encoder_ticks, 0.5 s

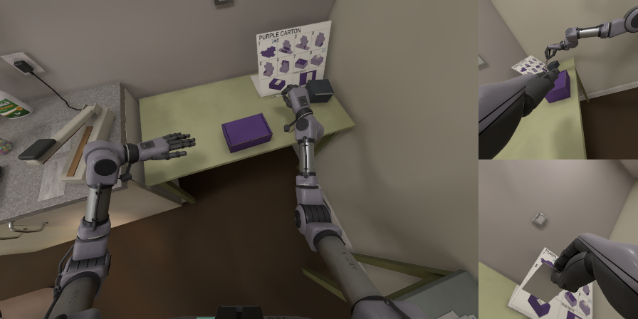R joints 33 2 76 49 -23 -44, 777 -203 977, 80 23 -56, 54 16 83, 0, tips 15 39 123, 21 51 125, 5 51 125, -11 51 121, -28 49 110. L joints 11 36 120 77 -81 -22, 468 244 946, 1 -31 -95, -59 77 -26, 28, tips 56 -103 74, 30 -143 97, 5 -150 106, -20 -145 98, -44 -122 85. Torso joints 421. Base. Head 0 66. Camera 219 0 1511, 41 0 -91, 0 -100 0
2425,2066,2910,2603,1790,1545,0,15,39,123,21,51,125,5,51,125,-11,51,121,-28,49,110,2170,2459,3413,2923,1126,1802,28,56,-103,74,30,-143,97,5,-150,106,-20,-145,98,-44,-122,85,421,0,0,2048,2048,2798

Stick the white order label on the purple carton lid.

2427,2068,2908,2607,1790,1542,0,15,46,121,20,46,122,5,48,123,-11,51,121,-28,49,110,2172,2454,3411,2920,1122,1801,28,56,-104,75,30,-143,98,5,-153,102,-20,-144,98,-44,-122,85,421,-51,45,2080,2047,2798
